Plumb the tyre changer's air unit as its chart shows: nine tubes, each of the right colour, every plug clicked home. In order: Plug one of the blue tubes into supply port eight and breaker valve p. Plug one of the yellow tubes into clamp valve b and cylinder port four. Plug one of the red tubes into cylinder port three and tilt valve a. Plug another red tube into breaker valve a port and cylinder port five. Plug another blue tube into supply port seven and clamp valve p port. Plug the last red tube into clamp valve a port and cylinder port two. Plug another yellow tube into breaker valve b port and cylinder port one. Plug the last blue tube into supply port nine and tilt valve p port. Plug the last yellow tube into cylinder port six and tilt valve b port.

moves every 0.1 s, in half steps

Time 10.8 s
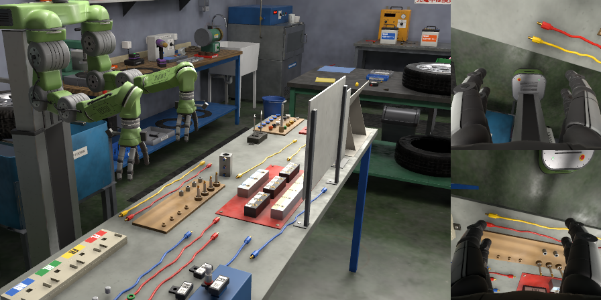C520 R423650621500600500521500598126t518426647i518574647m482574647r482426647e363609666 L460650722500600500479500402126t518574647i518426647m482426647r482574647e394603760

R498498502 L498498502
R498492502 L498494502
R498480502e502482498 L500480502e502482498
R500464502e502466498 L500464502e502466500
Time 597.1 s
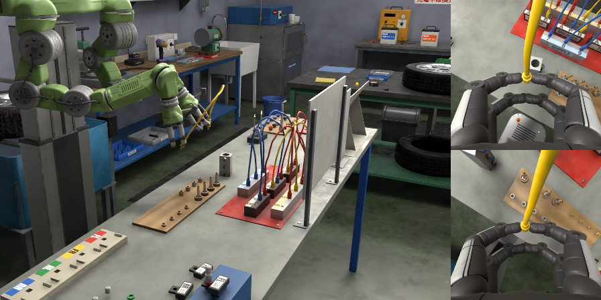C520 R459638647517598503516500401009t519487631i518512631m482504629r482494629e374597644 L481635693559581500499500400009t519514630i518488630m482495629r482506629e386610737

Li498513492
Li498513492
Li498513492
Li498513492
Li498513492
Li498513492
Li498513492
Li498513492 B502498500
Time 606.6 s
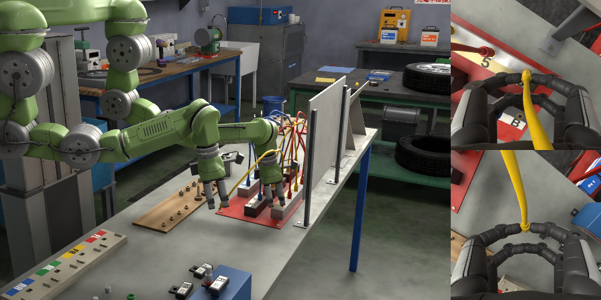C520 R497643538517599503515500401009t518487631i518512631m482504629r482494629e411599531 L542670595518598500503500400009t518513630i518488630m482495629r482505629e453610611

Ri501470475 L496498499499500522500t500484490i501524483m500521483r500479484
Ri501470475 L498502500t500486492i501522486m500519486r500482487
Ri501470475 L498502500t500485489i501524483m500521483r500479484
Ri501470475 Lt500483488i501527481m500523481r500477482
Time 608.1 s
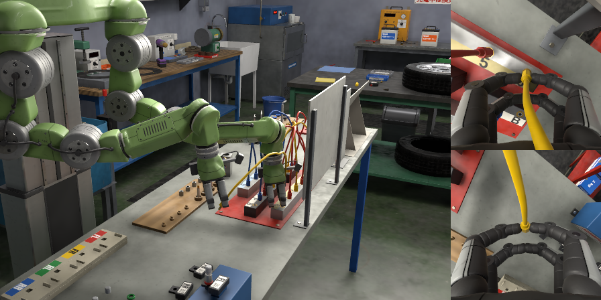C520 R496643538517599503515500401009t518487631i518512631m482504629r482494629e411599531 L542670595512599500503500400009t519513630i518488630m482495629r482505628e459607610

L492520500
L492524500
L490526500501502504500i501528480
L489526502
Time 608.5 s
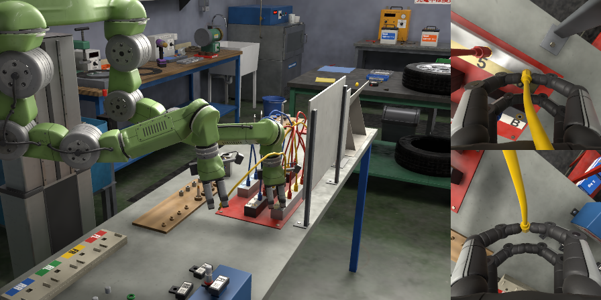C520 R496643538517599503515500401009t518487631i518512631m482504629r482494629e411599531 L542672595513599500503500400009t519513629i518487629m482495629r482505628e458608610

L489524502
hold
hold
hold
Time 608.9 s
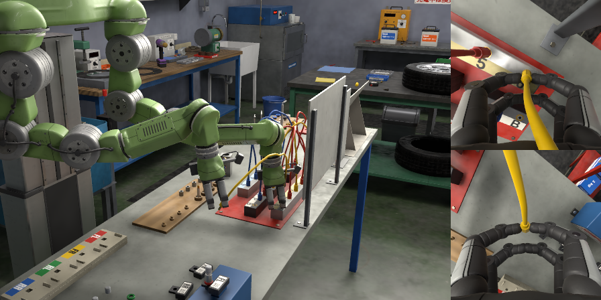C520 R496643538517599503515500401009t518487631i518512631m482504629r482494629e411599531 L542672595513599500503500400009t519513629i518487629m482495629r482505628e458608610

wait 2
L490514500
L492508500
L494504501
L496500499
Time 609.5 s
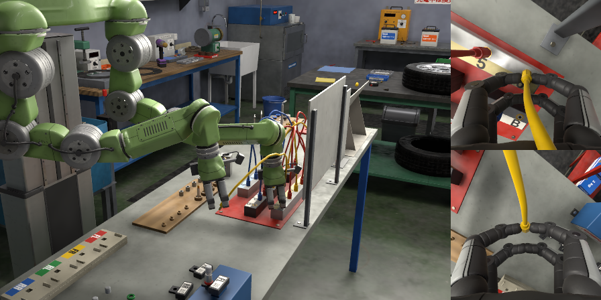C520 R497643538517599503515500401009t518487631i518512631m482504629r482494629e411599531 L542672595512599500503500400009t519513629i518488630m482495629r482505628e459608610

L496500499
L496500499
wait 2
Lt500487491i500521486m500518486r500482487
Lt500496498i500507497m500506497r500494497
Lt500501500i500500501m500500501r500500501
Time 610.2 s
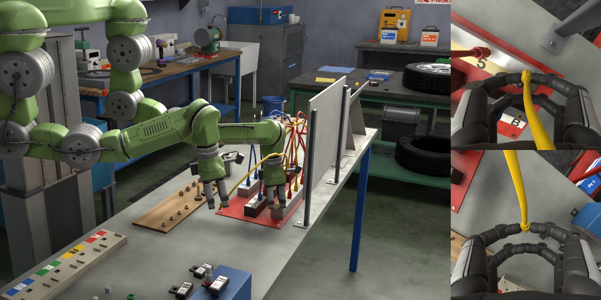C520 R497643538517599503515500401009t518487631i518512631m482504629r482494629e411599531 L542672595511599500503500400009t519513630i518488630m482495629r482506629e459608610

L496500499t500502500i500499500m500499500r500501500
Lt500502500i500498500m500498499r500502499
Lt500502500i500498500m500498499r500502499
Lt500506500i500494500m500492500r500508500
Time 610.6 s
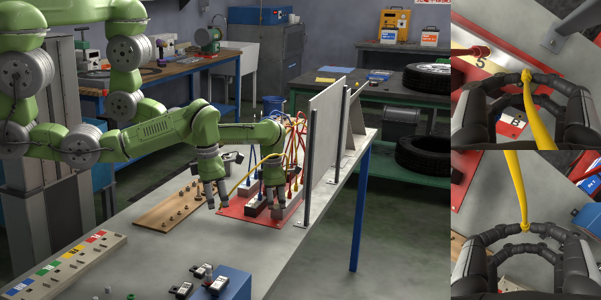C520 R496643538517599503515500401009t518487631i518512631m482504629r482494629e411599531 L542672595511599500503500400014t519515630i518486630m482493629r482508629e459608610

Lt500508501i500490500m500487501r500513501
Lt499505500i500492500m500488501
Lt499502500i500497500r500508501
hold
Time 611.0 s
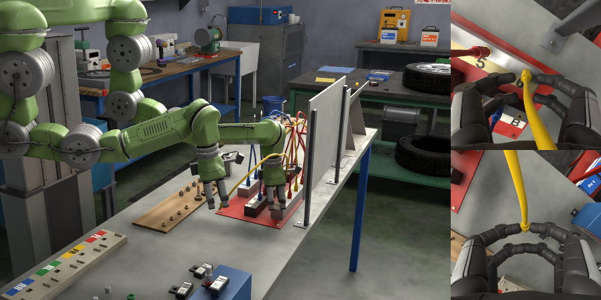C520 R497643538517599503515500401009t518487631i518512631m482504629r482494629e411599531 L542672595511599500503500400028t518522630i518478631m482480630r482520630e459608610

Lt500500501m500498500
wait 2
L498496500
L496486501
L492476500500502498500
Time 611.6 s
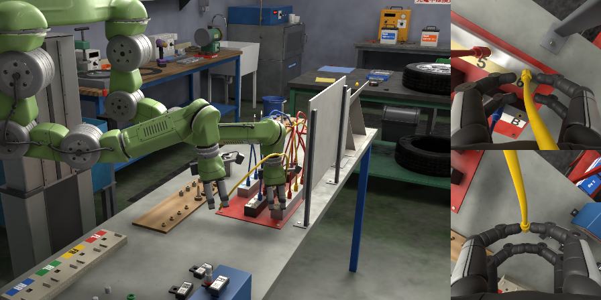C520 R497643538517599503515500401009t518487631i518512631m482504629r482494629e411599531 L542671595511599500503500400027t518522631i518479630m482479630r482521630e459607610

L489464502500506498500
L489452502501512496500
L489448502499520496500
L489448504499524496500
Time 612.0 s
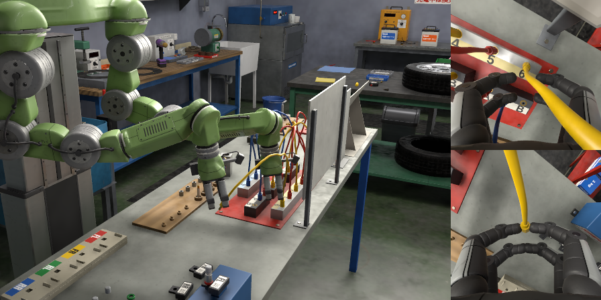C520 R497643538517599503515500401009t518487631i518512631m482504629r482494629e411599531 L540662596514599499494500400027t518522631i518479630m482479630r482521630e456606611

L493448505499522496500
L495448503501518496500
L498448502500514498500
L498454502500510500500
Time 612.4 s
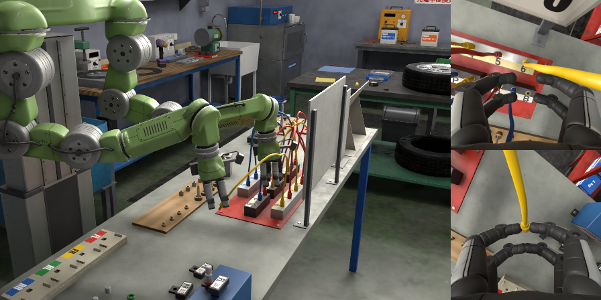C520 R497643538517599503515500401009t518487631i518512631m482504629r482494629e411599531 L539653597517599497481500402027t518522631i518479630m482479630r482521630e454603612

L498472502500506500500
hold
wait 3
L498498500
L498498498
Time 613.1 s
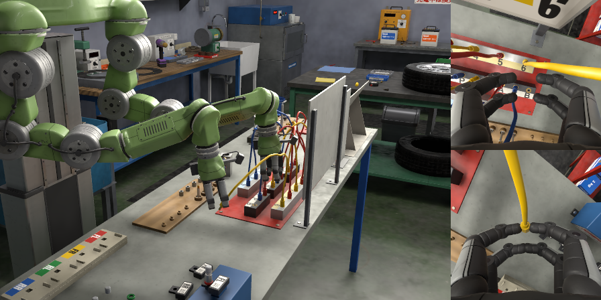C520 R497643538517599503515500401009t518487631i518512631m482504629r482494629e411599531 L540648597516599496477500403027t518522631i518479630m482479630r482521630e454601612

hold
hold
L498494500
L498480500498500498500
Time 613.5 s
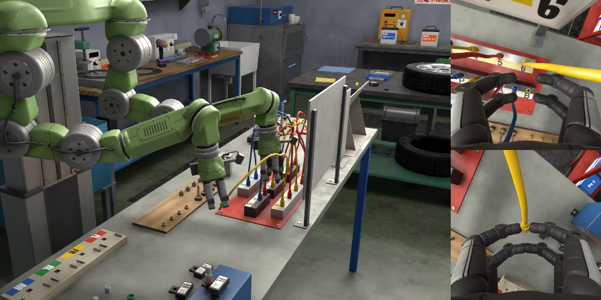C520 R497643538517599503515500401009t518487631i518512631m482504629r482494629e411599531 L540648596516599496477500403027t518522631i518479630m482479630r482521630e455601612

L500460500
R499500504500502498500 L500436500499502496500
R504500511 L500418502499502494500
R508502520499500496500 L501412504499502494500
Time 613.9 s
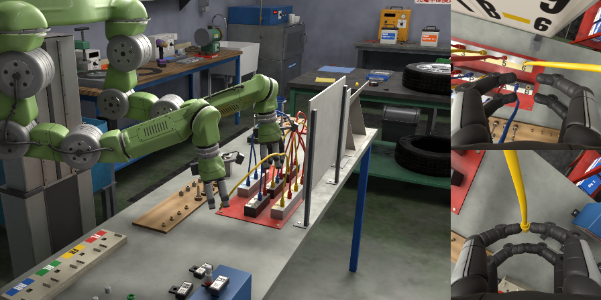C520 R497643539517598503514500401009t518487631i518512631m482504629r482494629e411599531 L540636597520598495476500403027t518522631i518479630m482479630r482521630e455597612

R512504529499500494500 L506412510497502493500
R524510550500502490500 L512414519496504491500
R535514571503502486500 L516420530496504489500
R541514583504500482500 L520436548497506485500
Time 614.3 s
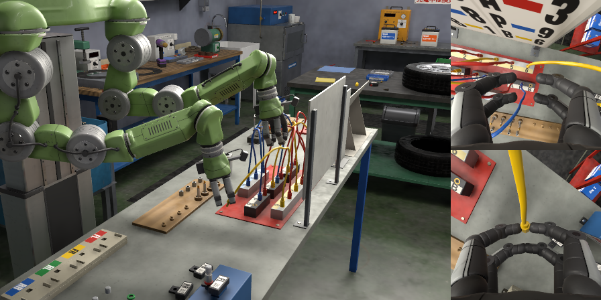C520 R501645547522597503513499401009t518487631i518512631m482504629r482494629e413600534 L542620599525596493474500403027t518522631i518479630m482479630r482521630e457590613

R540514585502500482500 L525452563496508483500
R538514586502498484500 L518466576494510482500
R538512586502496484500 L506470583494512482500
R538510586503494484500 L495474585495514485500
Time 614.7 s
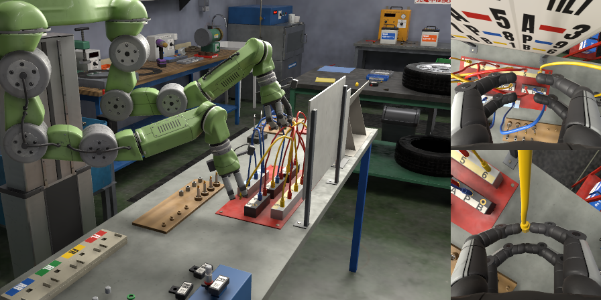C520 R512648568534594504515499401009t518487631i518512631m482504629r482494629e418601541 L548609616538592486467499406027t518522631i518479630m482479630r482521630e457590619

R536512586503492484500 L488478581497514487500
R537518584503490486500 L487482567496512489500
R539526581502488490500 L490488547498508491500
R539538574503488495500 L495494523499504496500
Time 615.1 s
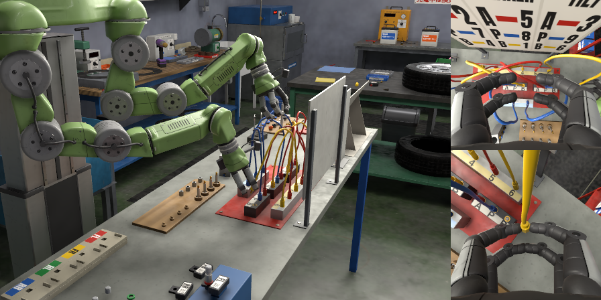C520 R520652584540591507520499402009t518488631i518512631m482504629r482494629e425601549 L546606629543588480459500409027t518522631i518479630m482479630r482521630e455591625

R535548563503490497500 L497498505
R523548546500496498500
R512538529500502498500
R501522515
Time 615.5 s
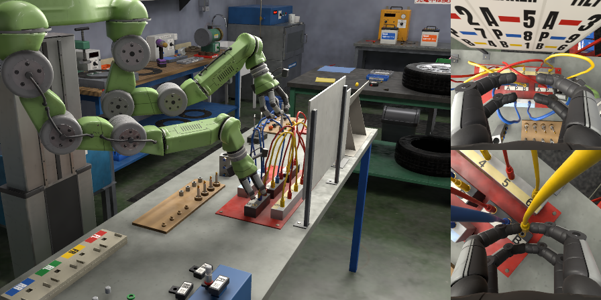C520 R527662596541591509525499403009t518488631i518512631m482504629r482494629e432599555 L546606631544588480458500409027t518522631i518479630m482479630r482521630e455591625

R497506503502502498500
hold
L496498499
hold
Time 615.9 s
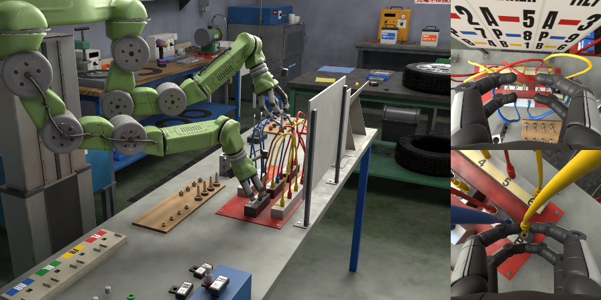C520 R527663597541591510523500403009t518488631i518512631m482504629r482494629e432599555 L546605631544588480458500409027t518522631i518479630m482479630r482521630e455590625

hold
R498498498
R499498496
Ri499470474
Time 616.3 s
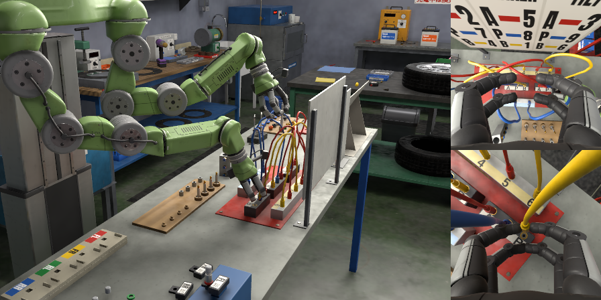C520 R527664597541591510523500403009t518488631i518512631m482504629r482494629e432599555 L546606631544588480458500409027t518522631i518479630m482479630r482521630e455590625

hold
hold
hold
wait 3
R487508501
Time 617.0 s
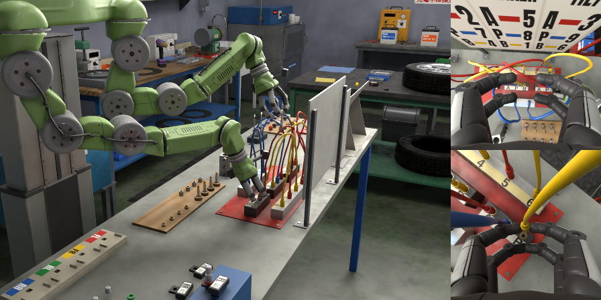C520 R527664597541590510523500403009t518487631i518512631m482504629r482494629e432599555 L546606631544588480458500409027t518522631i518479630m482479630r482521630e455590625

R479518501
R482520500
R490514500
R492514498
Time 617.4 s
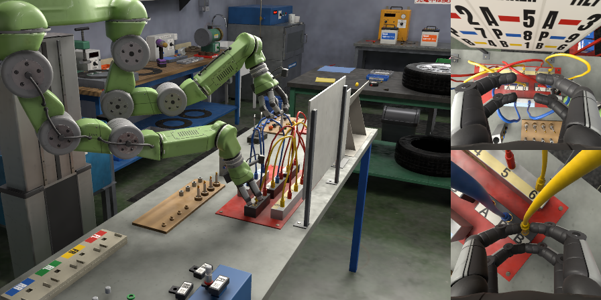C520 R524667597541591510523500403009t518487631i518512631m482504629r482494629e430601555 L546605631544588480458500409027t518522631i518479630m482479630r482521630e455590625

R494510499
R494508499
R495508497500498502500
R489506495498498510500i499470474
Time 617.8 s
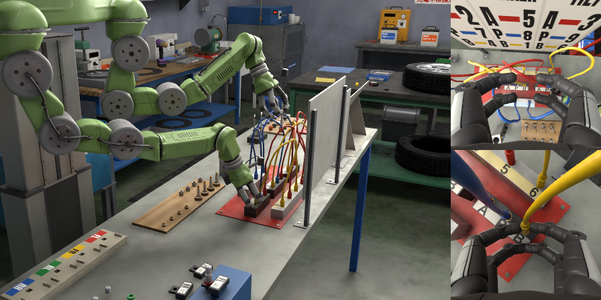C520 R524669597541591510524500403009t518488631i518512631m482504629r482494629e430602555 L546605631544588480458500409027t518522631i518479630m482479630r482521630e455590625

R483504494494500519500i499470474
R480504496492500525500i499470474
R480504496493500531500i499470474
R482502496492500535500i499470475
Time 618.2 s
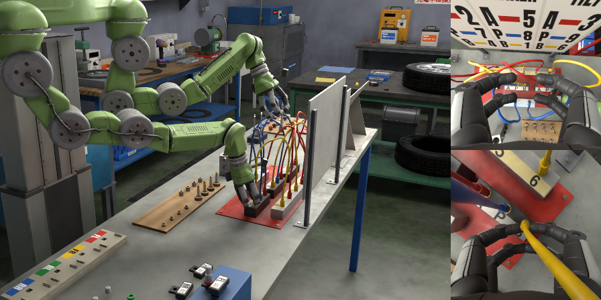C520 R521669596523597506524500403009t518487631i518512631m482504629r482494629e437595557 L546606631544588480458500409027t518522631i518479630m482479630r482521630e455591625

R488500497491500533500i499470475
R492500498493500523500i499470475
R494502499i499470475
Ri499470475
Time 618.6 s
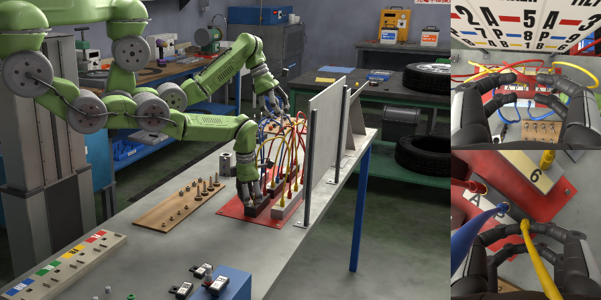C520 R521669596511599502524499403009t518488631i518512631m482504629r482494629e447584562 L546606631544588480458500409027t518522631i518479630m482479630r482521630e455591625

Ri499470475e495524495
Ri499470475
Ri498470475
Ri498470475
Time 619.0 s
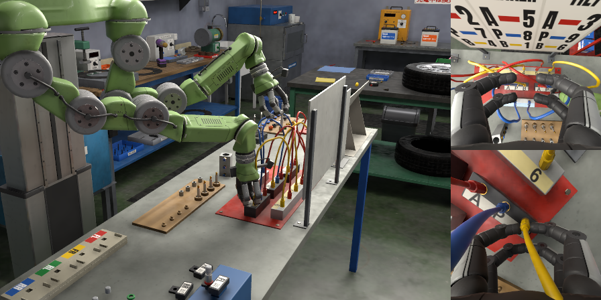C520 R521669596511599502524499403009t518487631i518512631m482504629r482494629e447586562 L546606631544588480458500409027t518522631i518479630m482479630r482521630e455590625

Ri498470475
Ri498470475
Ri498470475
R491506496i498470475
R491510496i498470475
R489516495i498470475
R487522495i498471475
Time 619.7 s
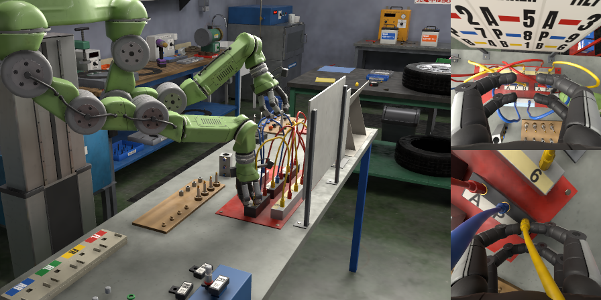C520 R521669596511599502524500403009t518488631i518512630m482504629r482494629e447586561 L546605631544588480458500409027t518522631i518479630m482479630r482521630e455590625

R485526495i498471476
R485528493i498471477
R485526493i498471477
R485524493i498471478
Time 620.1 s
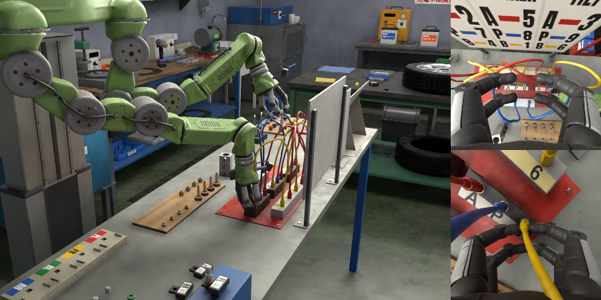C520 R520671596512599503524500403009t518487631i518512630m482504629r482494629e446587561 L546606631544588480458500409027t518522631i518479630m482479630r482521630e455590625

R483526492499500504500t501520485i500472479
hold
hold
R487520493
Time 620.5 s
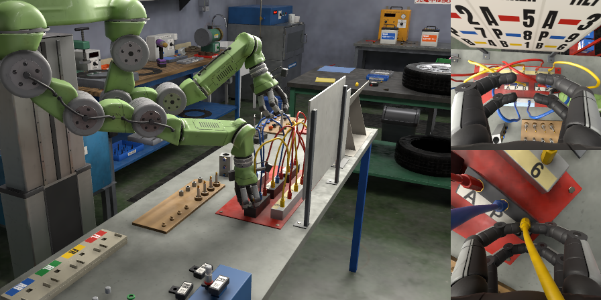C520 R520672596512599503524500403010t520487630i518513630m482504629r482494629e446588561 L545605631544588480458500409027t518522631i518479630m482479630r482521630e455591625

hold
R489516493
R491512494
R493506496
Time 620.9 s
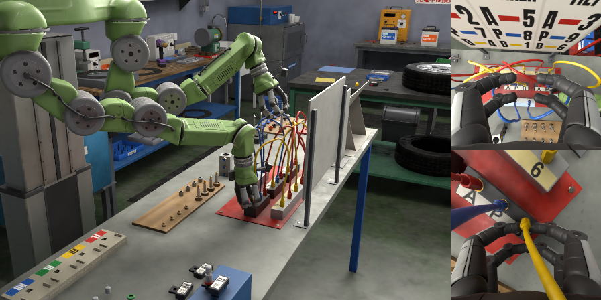C520 R520672596512599503524500403010t520487630i518513630m482504629r482494629e446588561 L546605631544588480458500409027t518522631i518479630m482479630r482521630e455591625

R495500497
R495498497
hold
hold
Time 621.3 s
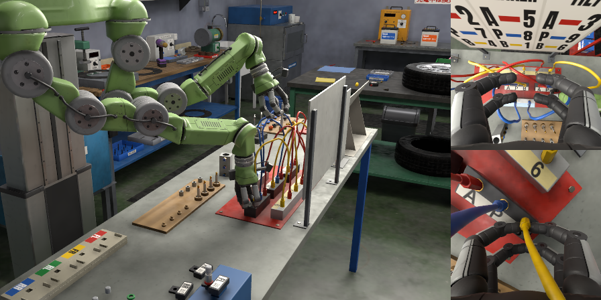C520 R520672596510599502524500403010t520487630i518512630m482504629r482494629e446587561 L546606631544588480458500409027t518522631i518479630m482479630r482521630e455590625

Rt498517489i500476483m500478483r500522484
Rt499507497i500489495m500490495r500510495
Rt500499500i500499500m500499500r500501500
Rt501498500i500501500m500501500r500499500
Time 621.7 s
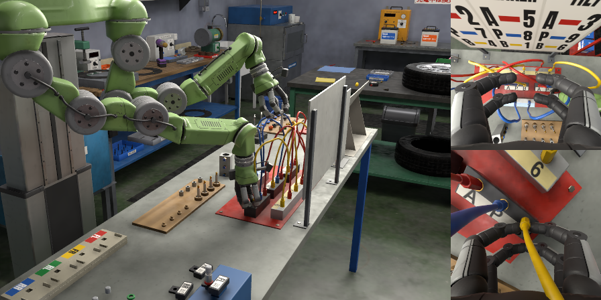C520 R520672596510599502524500403009t519487631i518512631m482504630r482493630e447587561 L546605631544588480458500409027t518522631i518479630m482479630r482521630e455590625

Rt501497500i500502500m500501499r500499499
Rt500497500i500503500m500502499r500498499
R498496500t500494501i500506500m500505499r500495499
Rt499491500i500508500m500515500r500488500
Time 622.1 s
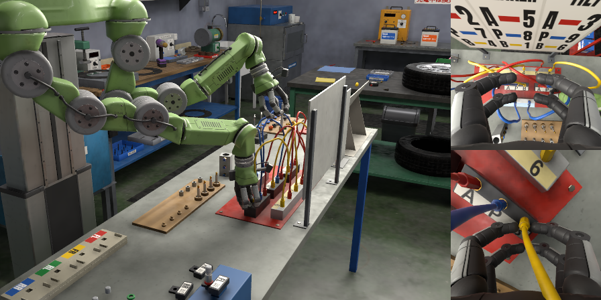C520 R520672596510599502524500403019t520482631i518516631m482508629r482489629e447587561 L546606631544588480458500409027t518522631i518479630m482479630r482521630e455590625

Rt499494500r500489501
Rt499498499m500511501r500491501
Rt499501500
hold
hold
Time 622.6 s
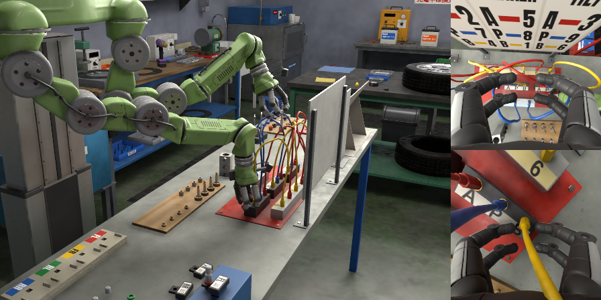C520 R520672596510599502524500403028t518478631i518522631m482521630r482479630e447587561 L546606631544588480458500409027t518522631i518479630m482479630r482521630e455590625

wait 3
R497496497
R494490499500504498500
R492482498500508498500
R488474499500512498500
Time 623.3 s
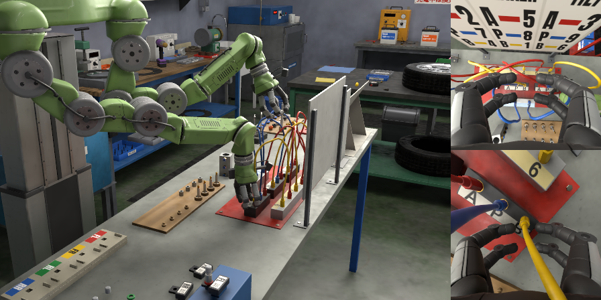C520 R519670596511599502521500402028t518478631i518522631m482521630r482479630e445587561 L546606631544588480458500409027t518522631i518479630m482479630r482521630e455590625

R485466503500516498500
R476468505501514496500
R468472505501510494500
R460480503501506494500
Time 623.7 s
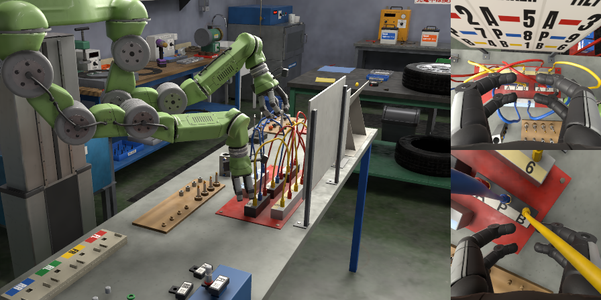C520 R515664597514599502511500401028t518478631i518522631m482521630r482479630e439589559 L546606631544588480458500409027t518522631i518479630m482479630r482521630e455590625

R459484501499500494500
R457488499499496494500
R458488497501496494500
R458488495501496496500
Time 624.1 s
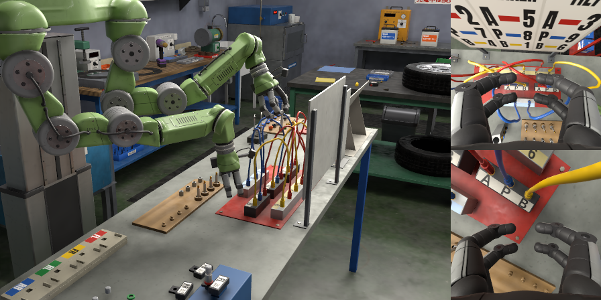C520 R507661597519598503512500401028t518478631i518522631m482521630r482479630e428594556 L546606631544588480458500409027t518522631i518479630m482479630r482521630e455590625

R458488495499496496500
R461486493499496496500
R461486491
R461484491500498498500
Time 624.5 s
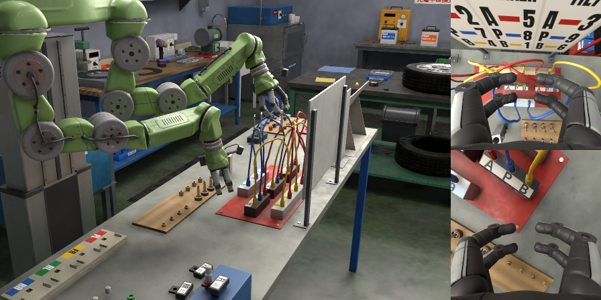C520 R499658596523597503515500401028t518478631i518522631m482521630r482479630e419597552 L546606631544588480458500409027t518522631i518479630m482479630r482521630e455590625

R461486491500496498500
R473490494
hold
R498498500500500500500
